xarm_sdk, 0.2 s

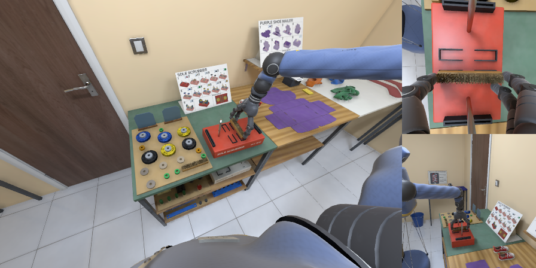R 671 -369 880, 4 21 -98, 100 7 5, 128, tips 0 -79 176, 15 82 177, -15 62 180. Head -12 47. Camera 133 -24 1452, 67 -14 -73, -21 -98 0
arm.set_servo_cartesian([670.8, -368.8, 879.9, 176.9, -12.0, 94.8])
arm.set_gripper_position(714)
arm.move_thumb(0.0, -78.9, 176.3)
arm.move_index(15.2, 81.6, 177.3)
arm.move_middle(-15.2, 61.6, 180.4)
head.move(-12.0, 46.9)

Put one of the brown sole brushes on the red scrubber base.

arm.set_servo_cartesian([671.1, -368.5, 875.3, 176.9, -12.0, 94.9])
arm.set_gripper_position(629)
arm.move_thumb(0.0, -64.0, 178.6)
arm.move_index(15.2, 59.4, 181.2)
arm.move_middle(-15.2, 61.7, 180.4)
